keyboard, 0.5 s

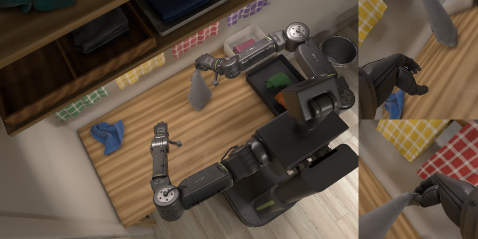R -16 1151 706, -28 93 22, -73 -36 58, 0, tips 14 40 101, 19 48 106, 3 46 104, -11 41 103, -24 44 92. L -192 1302 445, -1 99 10, 13 10 -99, 42, tips 12 -12 104, 18 -67 105, 3 -67 105, -10 -67 102, -23 -69 92. Base. Camera 2288, -9 93 36, 100 10 0

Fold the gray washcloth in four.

R> a8 r14 w6 i1 j1 L> a1 r1 s1 e1
